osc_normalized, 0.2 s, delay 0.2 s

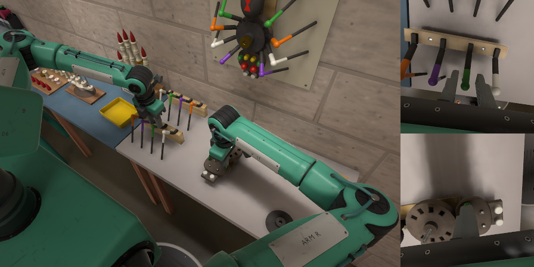R 503 -82 86, 0 0 -100, -100 1 0, 0. L 501 221 124, 4 0 -100, -1 -100 0, 30. Base. Camera 103 -323 801, 50 41 -76, 56 -82 -8

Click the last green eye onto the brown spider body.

[0.075, -0.140, 0.020, -0.003, -0.011, -0.026, 1.00, -0.005, 0.000, 0.003, 0.000, 0.000, 0.000, 0.46, 0.000, 0.000, 0.000]
